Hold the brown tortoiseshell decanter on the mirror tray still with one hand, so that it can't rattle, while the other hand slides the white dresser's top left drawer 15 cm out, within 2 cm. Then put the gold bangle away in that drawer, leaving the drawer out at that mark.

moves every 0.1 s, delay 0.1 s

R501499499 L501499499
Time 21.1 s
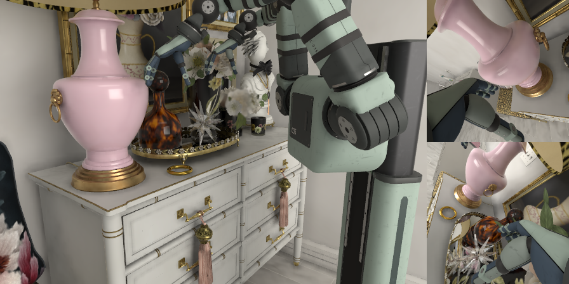C513 R505501546500600501400500490080t513490603i518589604m503590605r489590602e551450494 L467506462500600499599500511081t513510603i518411604m503411605r489410602e538457416

R499501497500498502500t500503501i500497501m500496500r500496500 L504506499501502501500t500497501i500503501m500504500r500504500
R496504494500495504500t500507501i500493501m500493500r500493500 L508516499502504503500t500493501i500507501m500507500r500507500
R492507489501491507500t500510501i500490501m500490500r500490500 L512528499504507505500t500490501i500510501m500510500r500510500
R487510486501488509500t500511500i500489500m500489500r500489500 L515536500505509507500t500489500i500511500m500511500r500511500
R483512484501487511500t500504501i500499500m500499500r500495500 L517541500506511508500t500489500i500510500m500512500r500511500
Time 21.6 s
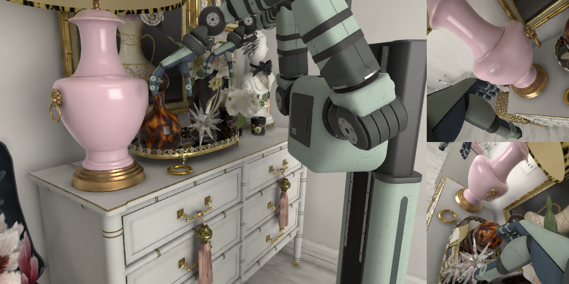C513 R501504543491600501403492478067t513499605i518579606m503580605r490580602e550450495 L471517462493600504600507502067t513501605i518421606m503420605r490420602e535458405

R480513483501487512500t500516501i500492501m500496500r500495500 L518543501506511508500t500489500i500511500m500512500r500511500
R478513481502487512500t500502500i500499500r500499500e496500506 L518545501506511508500t500488500i500511500m500512500r500511500
R476513480502487513500t500500499i500497500m500495500r500498500e498499508 L518545502506512508500t500488500i500511500m500511500r500512500
R473513479502488514500i500503499m500499500e494499509 L517545502506512508500t500489500i500510500m500510500r500511500
R469514479503489514500t501511500i500494500m500495500e492499510 L516545503506512508500t500496500i500503500m500501500r500506500
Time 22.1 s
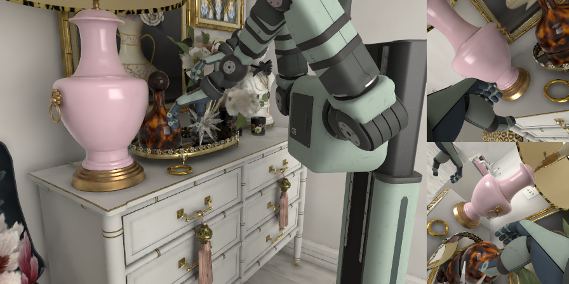C513 R487511533469595500415472456059t513504605i518575606m503576605r490576602e548450498 L480541464481597518596522483034t513484605i518437606m503437605r490437602e527464396

R466514480505491515500t500501500i500500499m500499500e491500509 L515546504506511508500t501486497i500509498m500504499r500504500
R465514481507493516500t500506500i500497500m500498500e491501510 L513546505506511508500t500501500i500502500m500502500
R468513485508496514500t500494500i500502500m500501500e487502505 L512542505506511508500t500501500i500501500m500501500
R473510489509498513500 L510538506506511508500t500493498i500505499m500503499
R477509492509500511500t500495500 L508534506506510507500t500500501i500499500m500501500
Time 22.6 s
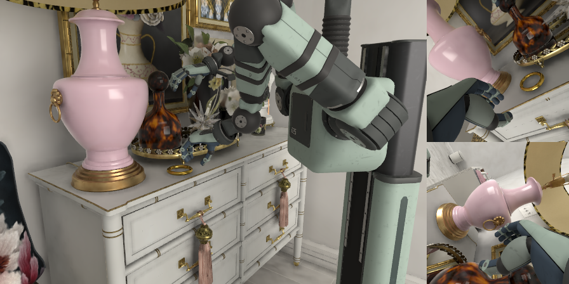C513 R467518525444583508430459441056t513505605i518574606m503574605r490575602e542451501 L486566468473590534585539465022t513477603i518444605m503441605r490441602e512481395

R483507494507501509500 L506528504505507506500t500494499i500504500m500502500
R488504497506501507500 L504521503503505505500t500505501i500497501m500500501
R492503499506501506500 L504517505503505504500e493548474
R493503500506501505500 L503516505503505504500e494550478
R491504500506502505500 L502517504503505504500e496554484
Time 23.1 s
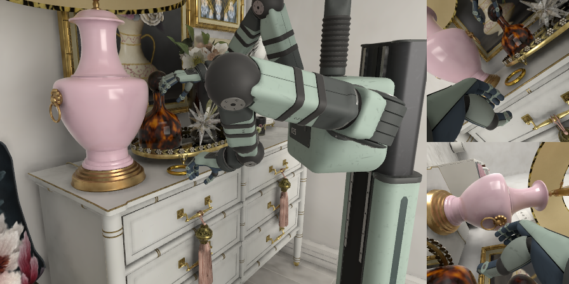C513 R460521524436575518434458437058t513504605i518574606m503574605r490575602e536453499 L489578470470586541579546460025t513480604i518442605m503441605r490441602e505508381

R490505501507503506500 L501522505504507505500e498558491
R490506503509503508500 L502529506505508507500
R489507504510503508500 L503533507505508508500
R489507506511504509500 L504537509506509508500
R490507506512505509500 L504537509506510508500
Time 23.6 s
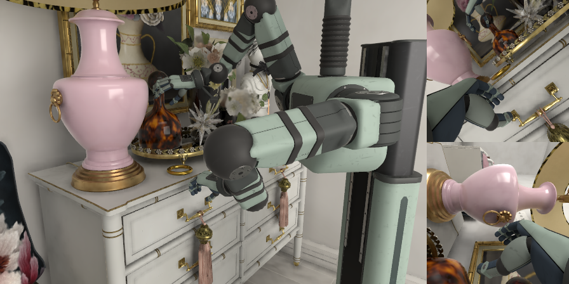C513 R454524527428560534436460434058t513504605i518574606m503574605r490575602e529456497 L490595474469579552567558453026t513480604i518442605m503441605r490441602e505536381

R493506506510504507500 L505531507505508507500
R496504503507503505500 L504521505503506505500
R499501502 L503510502
hold
L501500500
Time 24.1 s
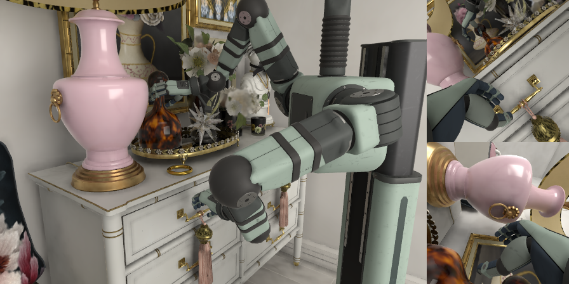C513 R451525528426553542436462433058t513504605i518574606m503574605r490575602e526459496 L491602476468575558560563450026t513480604i518442605m503441605r490441602e507545384

hold
hold
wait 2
L501498500
hold
hold
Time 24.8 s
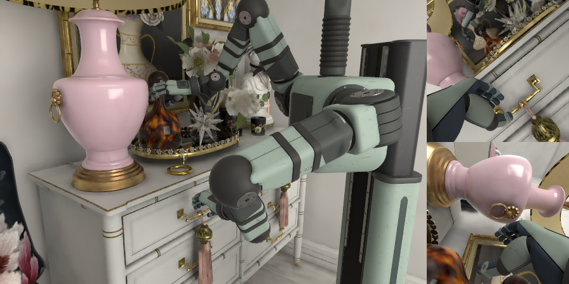C513 R452525528426553542436462433058t513504605i518574606m503574605r490575602e526459496 L491602476468575557560563450026t513480604i518442605m503441605r490441602e507545384

R502499500
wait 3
Re494499502 L501500500e502500500
R501500500e491496505 Le502499500
Re489494509 L500500500e503497502
Re487493512 L501501500e503497503
Re485491515 Le504495504
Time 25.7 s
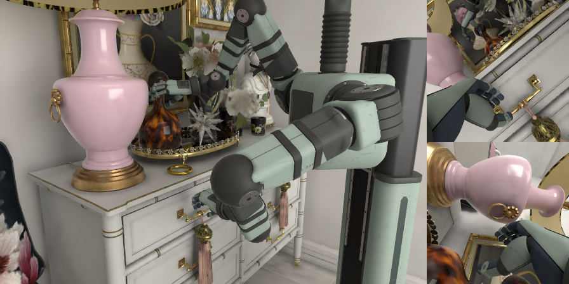C513 R452525528426553542436462433058t513504605i518574606m503574605r490575602e522456500 L491602476468575557560563451026t513480604i518442605m503441605r490441602e508544384

Re484490518 Le504495504
Re483491521 Le505494505
Re482492523 Le505494505
Re482493524 Le506493505
Re482495524 Le506493505
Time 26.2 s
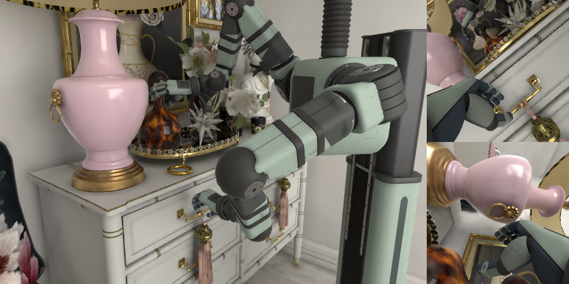C513 R451525528426553542436462433058t513504605i518574606m503574605r490575602e514450511 L491602476468575558560563450026t513480604i518442605m503441605r490441602e510541387

Re483497525 L500500499e506493506
R502499500e485497528 Le507493505
Re489497534 Le507493505
Re492498537 Le507493506
Re494500534 Le506494506
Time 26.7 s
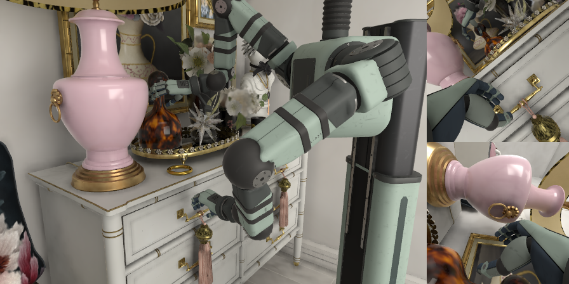C513 R452525528426553541436462433058t513504605i518574606m503574605r490575602e508449528 L491602476468575558560563450026t513480604i518442605m503441605r490441602e514538390

R501499500500500500500e498500523 L501499500e505496503
Re497501523 L501499499e506495503
R502497499 Le505495503
hold
hold
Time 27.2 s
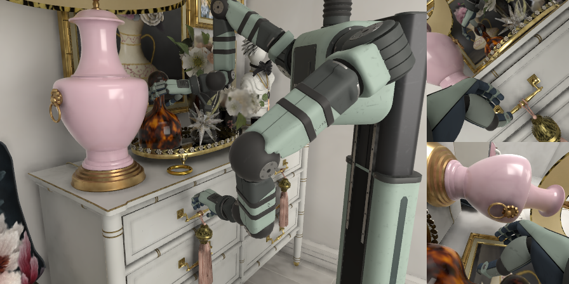C513 R452525528426553542436462433058t513504605i518574606m503574605r490575602e507449537 L491602476468575558560563450026t513480604i518442605m503441605r490441602e516536391

hold
L501498499
hold
hold
R499500500501502498500e502492488 L499501501
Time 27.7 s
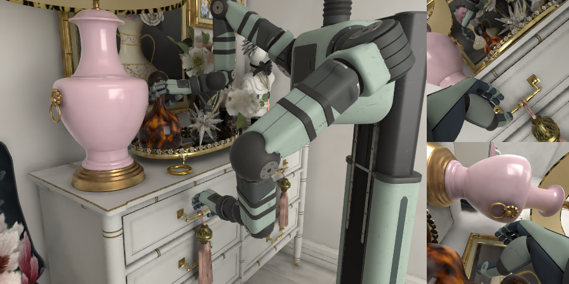C513 R451525528426553541436462433058t513504605i518574606m503574605r490575602e507449537 L491602476468575558560563450026t513480604i518442605m503441605r490441602e516536391

R496500502503504497500e503483473 L498503502
R495499503505506497500e506478462 L497503503
R496499505506507497500e509477457 L497503503
R497501506505508497500e510479450 L497504503
R499501508505508497500e510484447 L498504503
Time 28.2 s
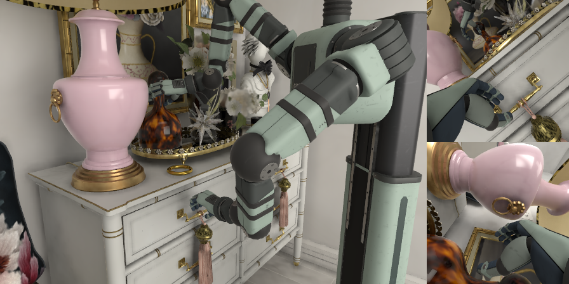C513 R448525531434553553427471438058t513504605i518574606m503574605r490575602e510439519 L489604478468575558560563450026t513480604i518442605m503441605r490441602e517537393

R500500508505508497500e509490456 L497504503
R501499508506508498500e506496469 L497504503
R501499508506508498500e501501479 L497504504
R501500509506509497500e496508478 L496505505
R500502510508512497500e490514475 L495506506
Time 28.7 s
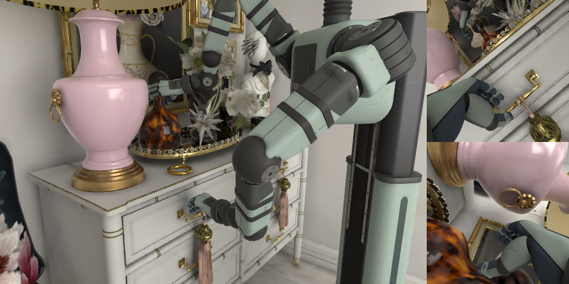C513 R448525536446549569417481448058t513504605i518574606m503574605r490575602e512437502 L487607480468575558560563450026t513480604i518442605m503441605r490441602e518539396

R500502510510514497500e488519476 L496507506
R501501509510515497500e488519480 L496507505
R502501509510516497500e489517483 L497506504
R501501509510515498500e490517487 L498505504
R499501508510515497500e490516493 L498505504
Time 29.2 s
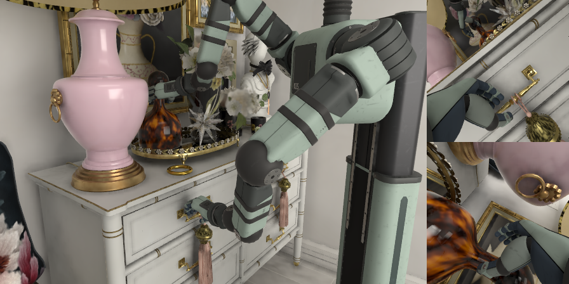C513 R449525542470537588405492470058t513504605i518574606m503574605r490575602e506446492 L485611483468575558560563451026t513480604i518442605m503441605r490442602e519542400

R498501507510515497500e490515497 L498504504
R499501508509514497500e490516496 L498504503
R499502510508512497500 L499504503
R499502513506508498500 L499503503
R499503515503504499500 L499503503
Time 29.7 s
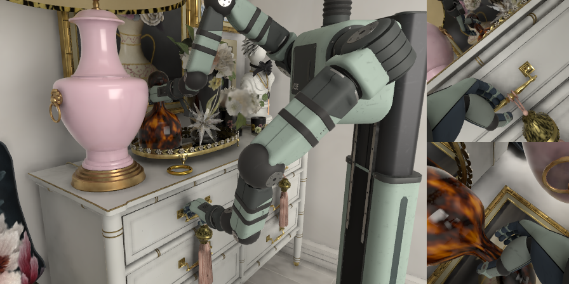C513 R448526547490526596400500490058t513504605i518574606m503574605r490575602e502453491 L484613484468575558560563451025t513480604i518442605m504443605r490441602e521544402

R500503513 L499503503
R500502507 Lm500497500
hold
Lm500496501r500499500
Lm499495501
Rt500501500i500498500m500497500r500497500 Lt500497500i500503500m500500501r500503500
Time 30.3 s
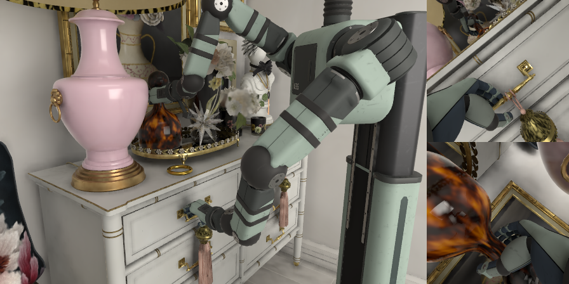C513 R448527550491526596400500491058t513504605i518574606m503574605r490575602e501454492 L484614485468575558560563451025t513480604i518442605m504444604r490442602e522545403

Rt500503500i500496500m500495500r500495500 Lt500496500i500505500m500503501r500505500
Lt500496500i500505500
R501499501i500496500m500495500r500495500 Lt500496500i500506500m500504501r500505500
Rt500503500i500496500m500495500r500495500 Lt500496500i500500499m500504500r500505500
Ri500496500m500495500r500495500 Lm500504500r500501500
Rt500503500i500496500m500499500r500495500 Lt499496500i500498500m500505500r500499500
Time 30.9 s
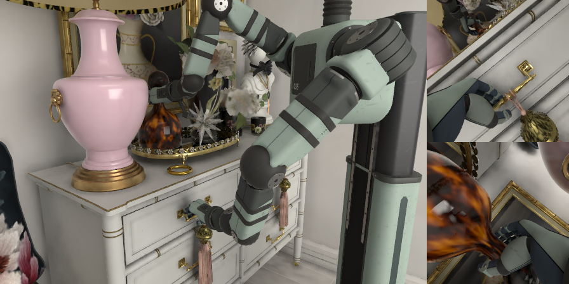C513 R448527550491526596400500490047t513508605i518569606m503567605r490568602e501454493 L483614485468575558560563451013t513474604i518446605m504450605r490448602e522544403

Rt500503500i500501500r500500499 Lt499496500m500505500
Rt500503500i500501500m500501500r500501500 Li500499500m500501500
Rt500504500 Lt500496500i500499500m500499499
Lt500496500
Rt500504500 Lt500496500m500499500
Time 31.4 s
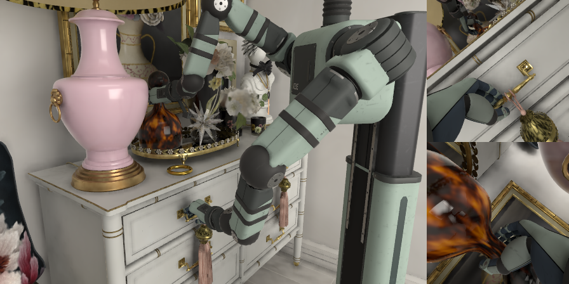C513 R448527550491526596400500490044t513511605i518569606m503568606r490568602e501454493 L484614485468575558560563450009t512469604i518444605m504452605r490447602e522544403

Rt500505500 Lt500496500
Lt500496500
Rt500505500 Lt500498500i500501500
Rt500505500 Lt501494498i500506499m500503499r500501500
Rt500505500 Lt502484492i499512496m500507497r500503499
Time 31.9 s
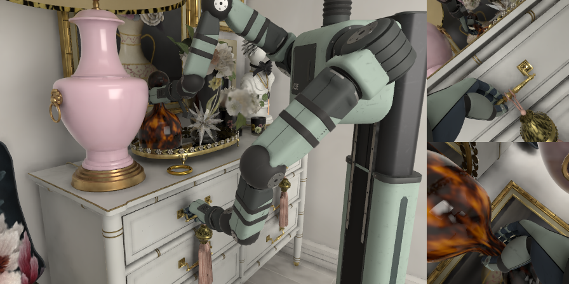C513 R448527550491526596400500490038t513518605i518569606m503568606r490568602e501454493 L484614485468575558560563450003t513464604i518445605m504451605r490446602e522544403

Rt500500499 Lt503480490i499513496m500508497
Rt500511497i500493499m500496499r500498500 Lt502482491r500504499
Rt502523492i500486498m500492498r500497499 Lt502481490i500510496r500504499
Rt503532487i500481496m500489497r500495499 Lt503479488i500511496m501505497
Rt503530488r500495499 Lt503477486i500512495r500504499
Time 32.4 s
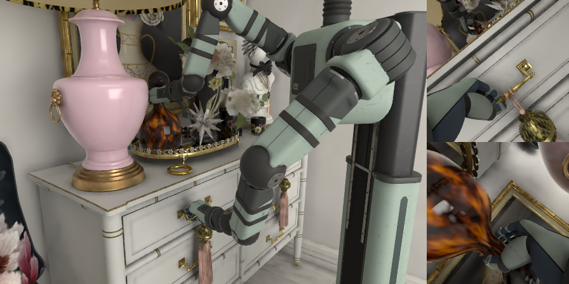C513 R448527550491526596400500490033t513521604i518567605m503566605r490567602e501454493 L484614485468575557560563450000t513460602i517451604m503457604r490448602e522545403

L503495497r500504499
Rm500490498 L508491493m500505498
Rt504530488 L515489488t503478487r500505498
Ri499482497 L522492481
L529498476i499515494m500505497r500502500
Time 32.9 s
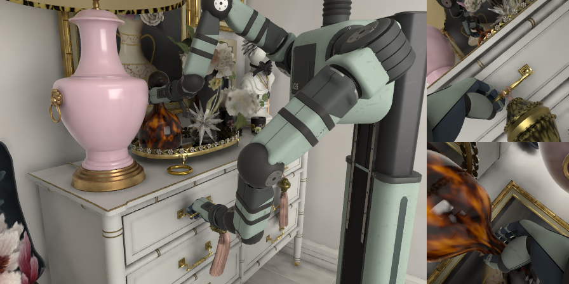C513 R448527550491526596400500490033t513521604i517567605m503566605r489567602e501454493 L490611480468575557560563450000t514455600i518449604m504457604r490452600e520542399

L532499474r500500501
L531499474
L531499474r500501500
L530499474
L530499473m500506497e515505476
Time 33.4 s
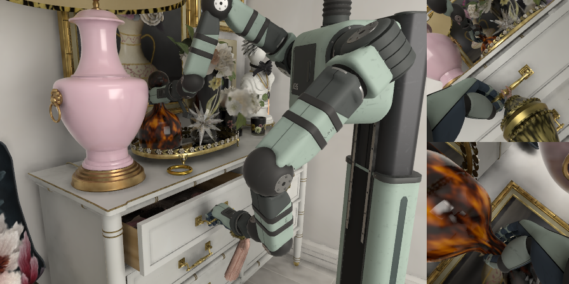C513 R448527550491526596400500490033t513521604i517567605m503566605r489567602e501454493 L505611468469576558560563450000t513455600i516449604m504457603r490452601e523544390

L529499474e519506471
L527498476e520506472
L520498481e516504479
L511498488
hold
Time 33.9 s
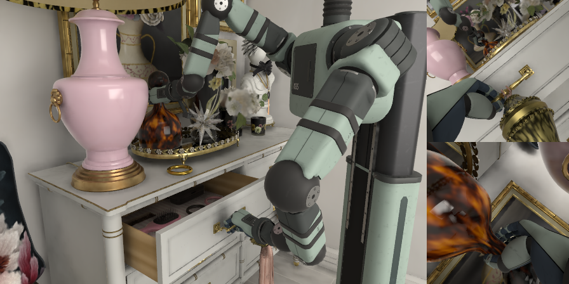C513 R448527550491526596400500490033t513521604i517567605m503566605r489567602e501454493 L515611460469576558560563450000t513455600i516449604m503457603r490453601e531546379

hold
hold
hold
Lm501506497
R501499498
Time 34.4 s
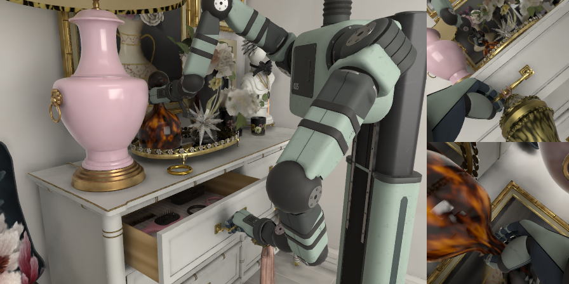C513 R448527550491526596400500490033t513521604i517567605m503566605r489567602e501454493 L515611460469576558560563450000t513455600i516449604m503457603r490453601e531546379

hold
hold
hold
Rt502517495i500490499m500494499r500497500 Lt502490494i501509497m500503498
Rt500502500i500499500m500499500r500499500 Lt500499500i500501500m500501500
Rt500499500i500501500m500501500r500501500 Lt500501500i500499500m500499500r500499500
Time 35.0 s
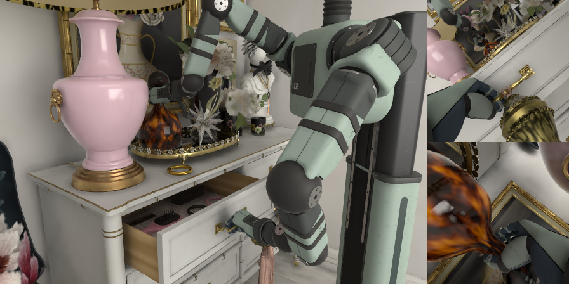C513 R448527550491526596400500490034t512520604i517567605m503566605r489567602e501454492 L515611460469576558560563450000t513456600i517449605m503457603r490453601e531546379

hold
Rt500500499i500501500m500501500r500502500 Lt500500499i499499499m500499499r500498500
Ri500501500m500501500 Lm500498500r500498500
Rt500497500i500505500m500504500r500505500 Lt500504500i499496500m500495500r500495500
Rt501489500i500507500m500507500r500507500 Lt499516502i501490501m500490501r500493500
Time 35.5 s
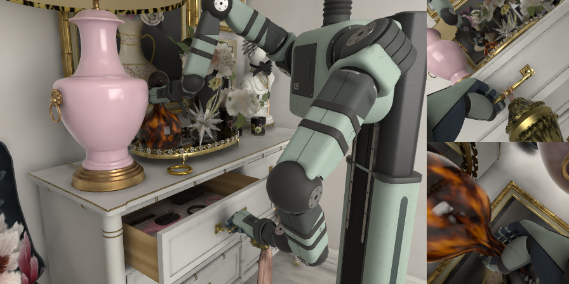C513 R448527550491526596400500490041t512517604i517571605m503570605r489571602e501454492 L514611460469575558560563450000t513460601i515445604m503453603r490450601e531546379

Rt501488500i500505500m500506500r500505500 Lt499525503i501486501m500483501r499488501
Rt500492500m500503500r500502500 Lt499528502i502489501m501484501r499483501
R502499500i500499500m500499500r500499500 Lt500515501i501495500m501486500r499484500
Ri500498500m500498500r500498500 Lt500504501i501500500m500496501r500494500
R502498498t500501500i500497500m500497500r500497500 L503497497i500502500m500502501r500502500
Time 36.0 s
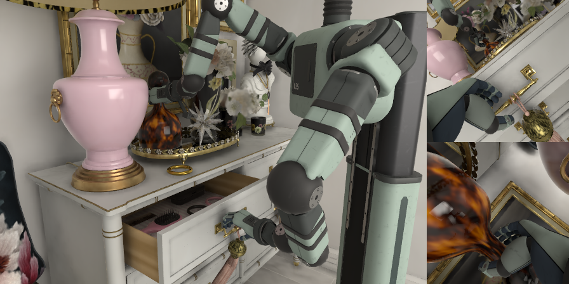C513 R448527549491526596400500490053t512507604i517574605m503573605r489573602e501454492 L515611459469575558560563451038t512485604i517434605m504434605r490432602e531546378

R502497493i500497500 L506489491i500503500r500506501e503495485
R502496486 L508479484i500503500m500503500e504489474
R503494480 L509472477i500503500e506482466
R504492477e506496490 L508468472r500501500e507476463
R504493478e504496497 L506466469e505471463
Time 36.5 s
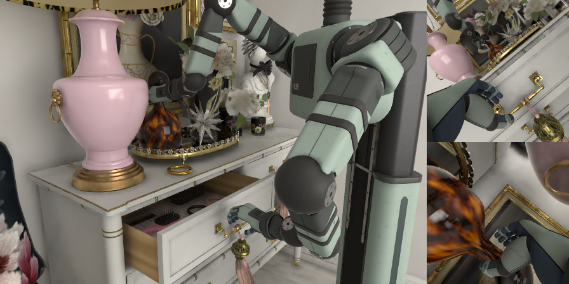C513 R449524540491526596400500490050t513508604i517571605m503571605r489572602e503452488 L518598448469576557560563450033t513483605i517438605m503438605r489437602e533538365

R503494481e502497500 L504468471
R502495486e502498498 L503474477500500501500
R502497491 L502483486
R501499496 L501492494
R501499499
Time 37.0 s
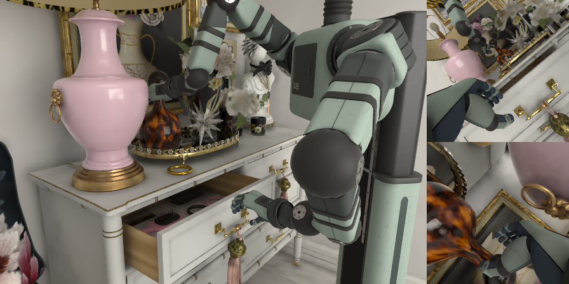C513 R449523534491526596400500491050t513508604i517571605m503571605r489572602e505451487 L519588439468575558560563450033t513483605i517438605m503438605r489438602e535528354

hold
L501500501
hold
hold
R501500503 L501500501
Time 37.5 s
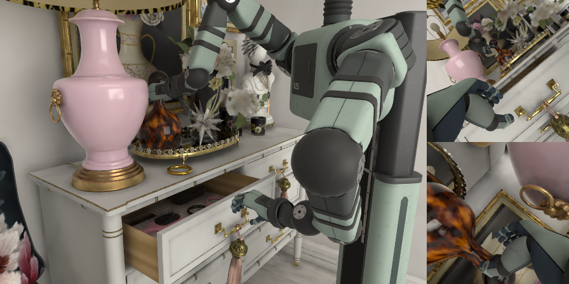C513 R449523534491526596400500491050t513508604i517571605m503571605r489572602e505451487 L519589439468575558560563450033t513483605i517438605m503438605r489438602e535528354

hold
L501500501
R501500501
hold
hold
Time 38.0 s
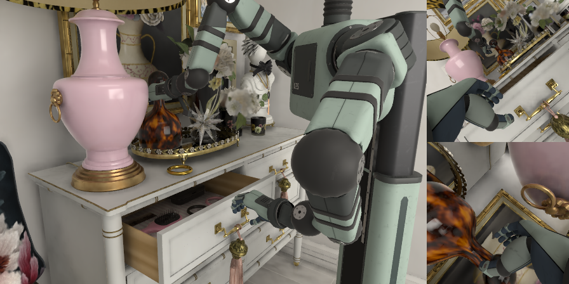C513 R449523535491526596400500491050t513508604i517571605m503571605r489572602e504451487 L519589440468575558560563451033t513483605i517438605m503438605r489438602e535528354

hold
hold
Rt500499500i500501500m500497499r500499500
Rt500494501i499507501m500486493r500491499
Rt500487501i497513500m501473479r501473487
